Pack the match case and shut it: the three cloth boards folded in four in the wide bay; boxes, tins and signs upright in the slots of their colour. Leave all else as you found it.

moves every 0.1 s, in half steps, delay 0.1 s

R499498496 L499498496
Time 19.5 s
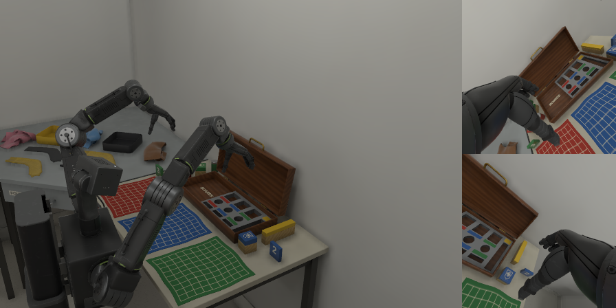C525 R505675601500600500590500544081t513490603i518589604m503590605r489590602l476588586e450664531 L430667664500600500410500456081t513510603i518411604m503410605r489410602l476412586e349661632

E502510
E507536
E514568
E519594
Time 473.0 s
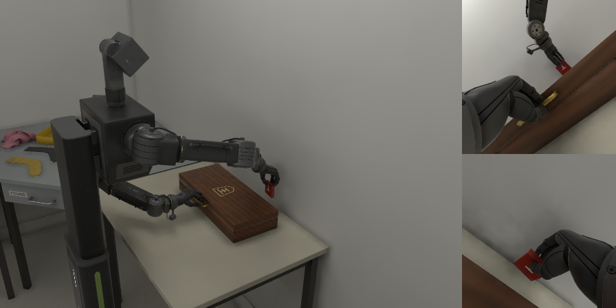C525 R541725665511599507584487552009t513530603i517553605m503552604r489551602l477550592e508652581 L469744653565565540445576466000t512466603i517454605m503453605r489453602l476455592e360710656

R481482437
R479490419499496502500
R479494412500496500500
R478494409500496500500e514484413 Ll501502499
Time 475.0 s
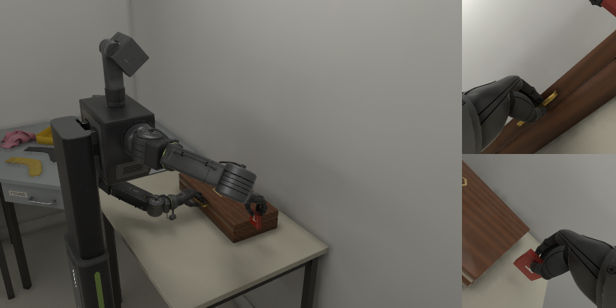C525 R522723600510599508578487561009t513530603i517553605m503552604r489551602l477550592e502645516 L469744653565565540445576466000t512466603i517454605m503453605r489453602l476455591e360711656

R464508424
R473506446
Rt499513495r500498499
R492500490
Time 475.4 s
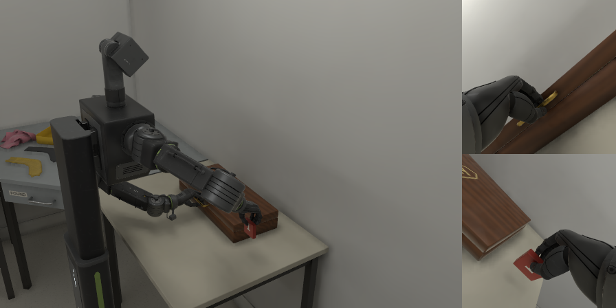C525 R517724587510599508577487562009t513530603i517553605m503552604r489551602l477550592e493644505 L469744653565565540445576466000t512466603i517454605m503454604r489453602l476455591e360711656

R497498498 Lr501502499
hold
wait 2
Lt502490497
R496498502
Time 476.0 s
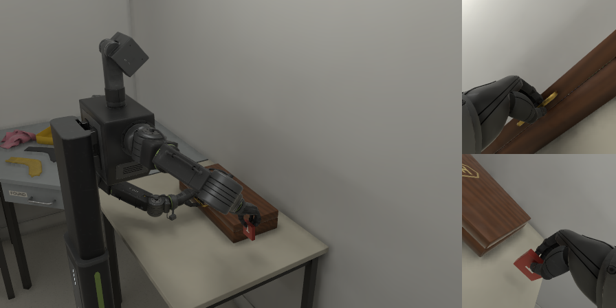C525 R516725586510599508577487562009t513530603i517553605m503552604r489551602l477550592e492644504 L469744653565565540445576466000t512466603i517454605m503454604r490453602l476455591e360711656

hold
Lt502490496l502502500
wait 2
L497494498
L498488499499500502500
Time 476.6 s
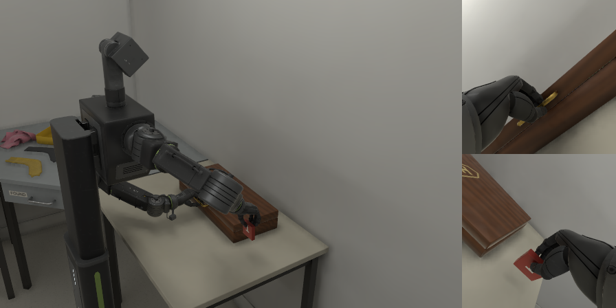C525 R516725586510599508577487562009t513530603i517553605m503552604r489551602l477550592e492644504 L469744653565565540445576466000t513466603i517454605m503454604r490453602l477455592e360711656

L498480499
Rt500513495m501496498 L497474501r500501499l501502499
L499468502496498502500
L501464503
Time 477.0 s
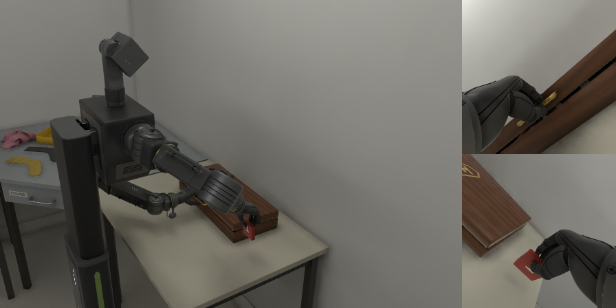C525 R516725586510599508577487562009t513530603i517553605m503552604r489551602l477550592e492644504 L469742653564565540444576466000t513466603i517454605m503454604r489452602l477455592e360710656

L502458501495500504500t502490496l500502499
R497498501 L503454502497500505500
L505450503497500505500
L507448504497500505500r500501500
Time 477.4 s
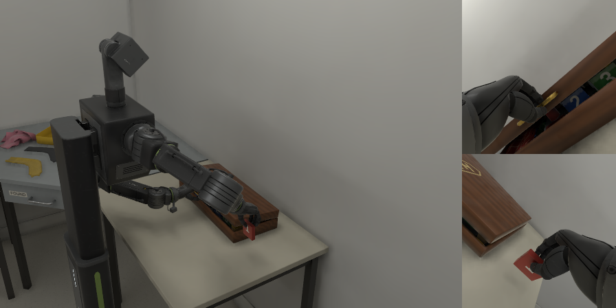C525 R516725586510599508577487562009t513530603i517552605m504552604r489551602l477550592e493644504 L470736654562568538442573464000t513466603i517454605m503454604r489452602l476454592e358710655

L510444507495500504500
L512442508495500504500
L512440510497500505500r500502499
L515442510497500505500
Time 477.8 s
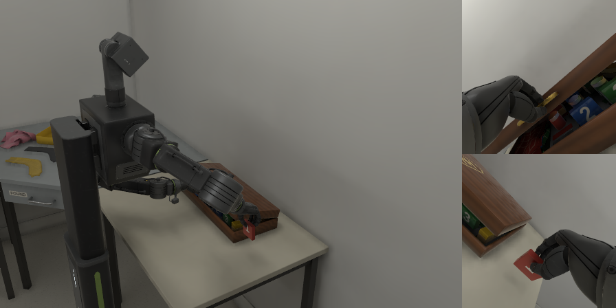C525 R516725586510599508577487562009t513530603i517552605m504552604r489551602l477550592e493644504 L472728655560571536439570463000t513466603i517454605m503454604r489452602l476454592e359710655

L517442511497500505500l501503499
L518442512497498505500
L520442513496498507500e537506513
L522444514494500506500
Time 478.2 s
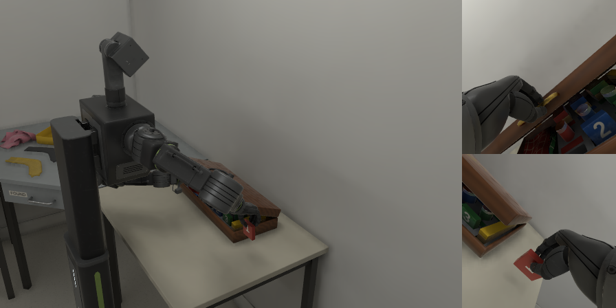C525 R516725586510599508577487562009t513530603i517552605m504552604r489551602l477550592e493644504 L475720657557574535437567462000t513466603i517453605m503454605r489452602l476454592e362711655

L523446515494500506500t501490496
L524446518497500505500
L526448519497500505500
L528448519497500505500
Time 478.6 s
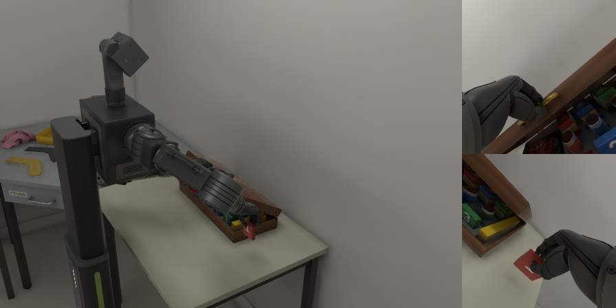C525 R516725586510599508577487562009t513530603i517552605m504552604r489551602l477550592e493644504 L479713659554577533434564460000t513466603i517453605m503454605r489452602l476454592e369712658

L530450520495498504500
L532452521494498506500
L532452524496498507500
L534454525496500507500
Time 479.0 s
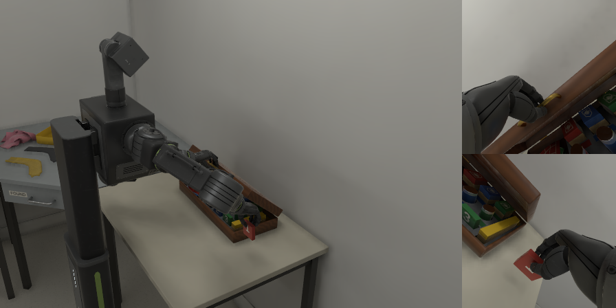C525 R516725586510599508577487562009t513530603i517552605m504552604r489551602l477550592e493644504 L484706663551580531432560458000t513466603i517453605m503454605r489452602l476454592e377712660

L534456525497500505500
L536458526497500505500
Rt501513495 L537460524497500505500e563488520
L538462525497498505500e563484520
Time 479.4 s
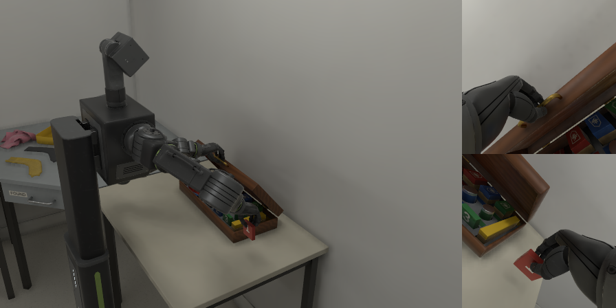C525 R516725586510599508577487562009t513530603i517552605m504552604r489551602l477550592e493644504 L491699667548583529429556457000t513466603i517453605m503454605r489452602l476454592e390711663

L539464528495498504500e562482519
L539466528494498506500
L539468528494500506500
L541470529496500507500
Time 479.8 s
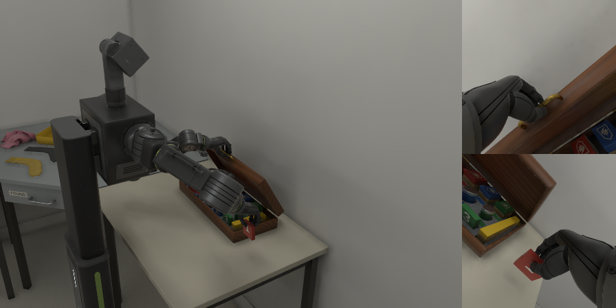C525 R516725586510599508577487562009t513530603i518552605m504552604r489550602l477550592e493644504 L497695671545585528428553455000t513466603i517453605m503453605r489452602l476454592e397708665

L542472530497500505500t501489496
L542474530497498505500r501501500
L543476529497498505500
L544478531497498505500
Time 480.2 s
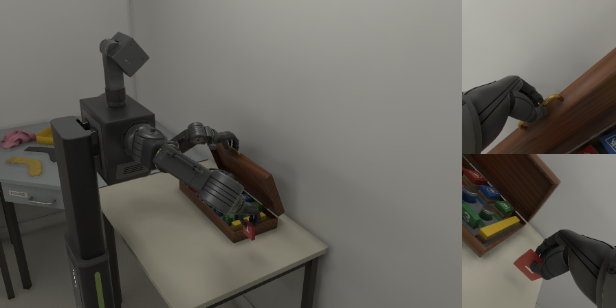C525 R516725586510599508577487562009t513530603i518552605m504552604r489550602l477550592e493644504 L505691675541587525425548454000t513466604i517453605m503453605r489452602l476455592e406705667

L545480530495500504500r500502499
L544484531495500504500
L542486530497500505500
L541488529497500505500
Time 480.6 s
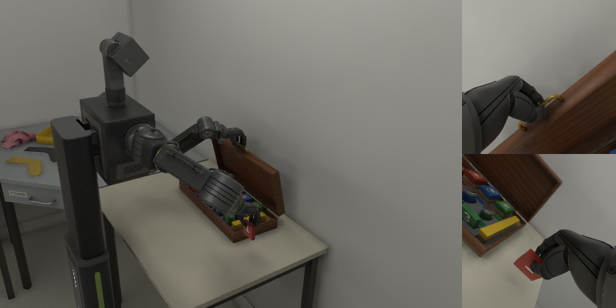C525 R516725586510599508577487562009t513530603i518552605m504552604r489550602l477550592e492644504 L513689680538590523424545453001t513467604i517453605m503453605r489452602l476455592e414700669

L539490528497498505500
L536492526495498504500l501502500
L534494525497498505500
L531494523
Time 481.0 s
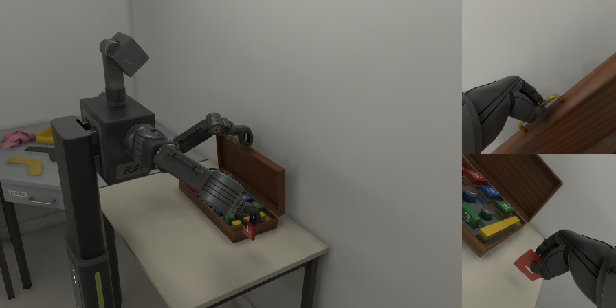C525 R516725586510599508577487562009t513530603i518552605m504552604r489550602l477550592e492644504 L520689685535591521422541452001t513467604i517453605m503453605r489452602l477455592e421696670

L527496520498500503500
L524496518l500503499
L522496517496500502500e521476516
L519496515e517474521
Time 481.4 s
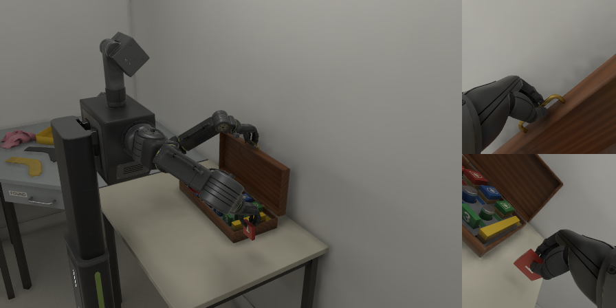C525 R516725586510599508577487562009t513530603i518552605m504552604r489550602l477550592e492644504 L525689688532593520421538452001t513467604i517453605m503453605r489452602l477455592e425692671

L517498514e513476523
L514498512499500502500e511478519
Le508484513
Lr500501500
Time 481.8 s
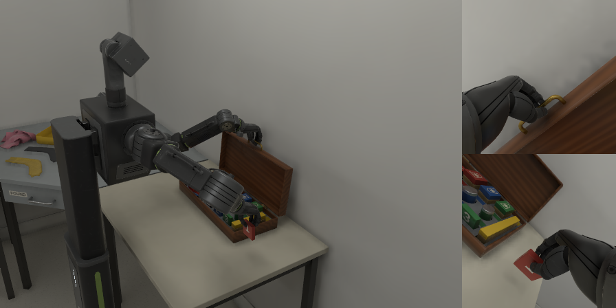C525 R516725586510599508577487562009t513530603i518552605m504552604r489550602l477550592e492644504 L529690690531593519420536451002t513467604i517453605m503453605r489452602l476456592e427688674

hold
hold
Lr500502499
L497494501e497480534
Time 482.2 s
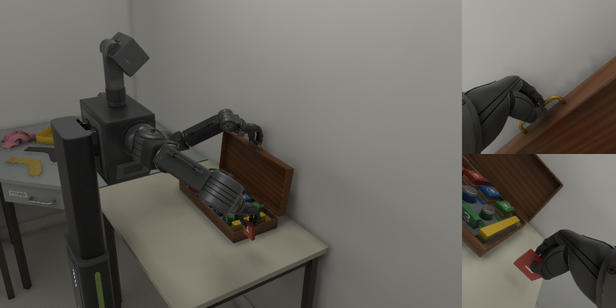C525 R516725586510599508577487562009t513530603i518552605m504552604r489550602l477550592e492644504 L530690691530593519420536452002t513467604i517453605m503453605r489452602l476456592e428687675

Le493460565
Le492440585
Le493428587
Le495418580
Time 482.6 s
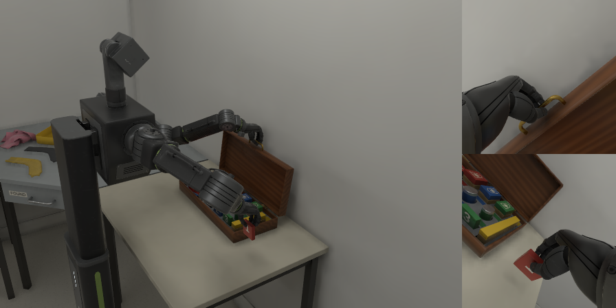C525 R516725587510599508577487562009t513530603i518552605m504552604r489550602l477550592e492644504 L530690691531593519420536452002t512468604i517453605m503453605r489452602l476457591e426680687

Le498410573
Le501406563
Le504402553
Le506402542
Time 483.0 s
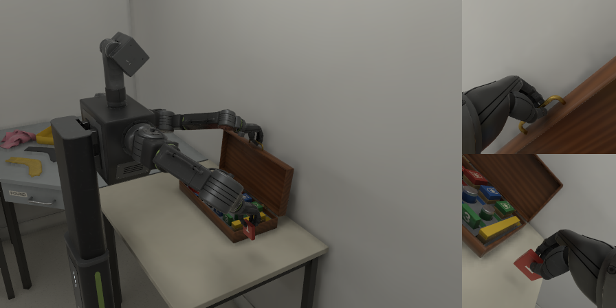C525 R516725587510599508577487562009t513530603i518552605m504552604r489550602l477550592e492644504 L530690690531593519420536452002t512468604i517453605m503453605r489452602l476457591e426669696

L493496503e506426528
Le506456513
hold
hold
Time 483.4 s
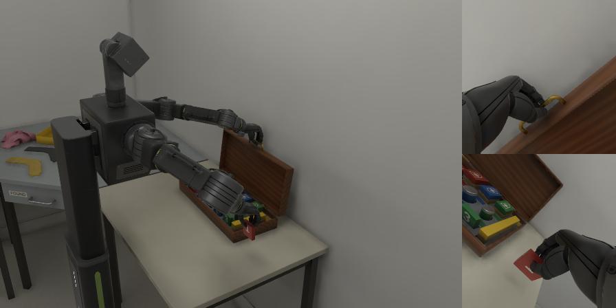C525 R516725586510599508577487562009t513530603i518552605m504552604r489550602l477550592e492644504 L530690690530593519420536451003t512468604i517453605m503453605r489452602l477457591e427657701

Lt502487495m501504498l499500500
hold
R496498502
R483500525
R469502554
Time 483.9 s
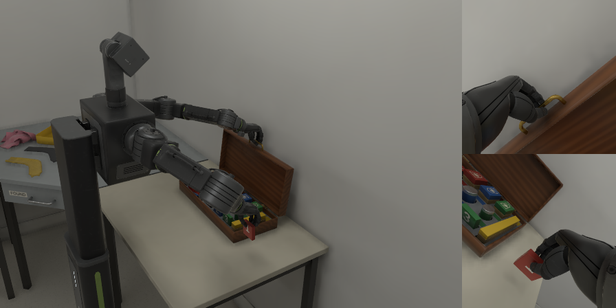C525 R516725587510599508577487562009t513530603i518552605m504552604r489550602l477550592e493645504 L530690691530593519420536452002t513468604i517453605m504453605r489452602l477457591e427656701

R455502578
R449502591e563526594 L496496502
R447502595
R447502595
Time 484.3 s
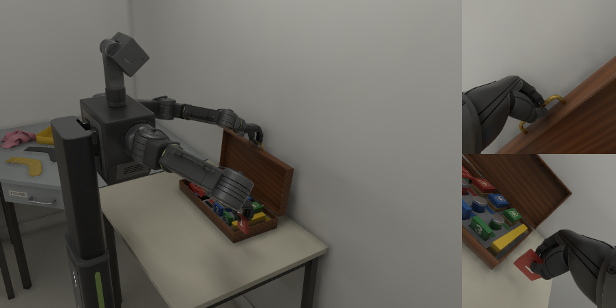C525 R509726601510599508577487562009t513530603i518552605m504552604r489550602l477550592e502649518 L530690691530593519420536452002t513468604i517453605m504453605r489452602l477457591e427656701

R446504593
R444504595500502500500
R444502595e529536620 Li500504499l498499501
R446502596e521534621
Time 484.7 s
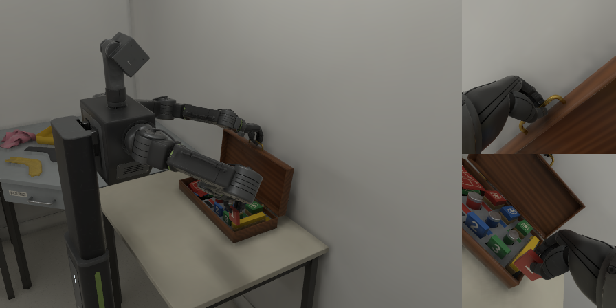C525 R502727614510599508578488562009t513530603i518552605m504552604r489550602l477550592e508654531 L530690691530593519420536452002t513468604i517453605m504453605r489452602l477457591e427656701

R447502595e511532622
R447502595e502532616
R450502587e496530605
R455502578500500500500e495512602
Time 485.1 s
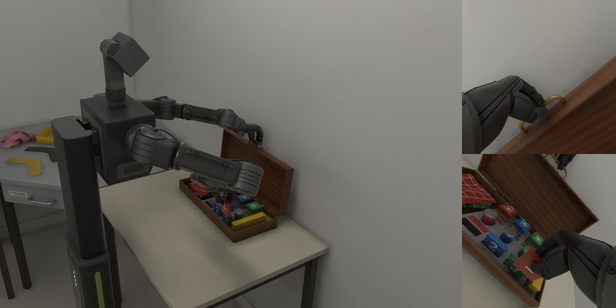C525 R494727630510599507578488561009t513530603i518552605m504552604r489550602l477550592e510659551 L530690691530593519420536451002t513468604i518453605m504453605r489452602l475456592e427656701

R462502573500502500500e496488608
R464500570e494472611 Lt500487495i500503499r501501500l501501499
R465500568e489468608
R465500568e484474597
